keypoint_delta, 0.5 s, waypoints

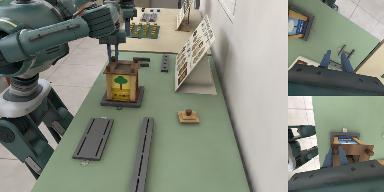R -131 457 1106, 0 100 1, 99 0 15, 17. L -78 407 1315, 0 100 0, -16 0 99, 32. Base. Camera 621, 0 51 86, 100 -1 0

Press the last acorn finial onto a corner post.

R500497500517500501483500496 L501499500499500500499500500 B500500500
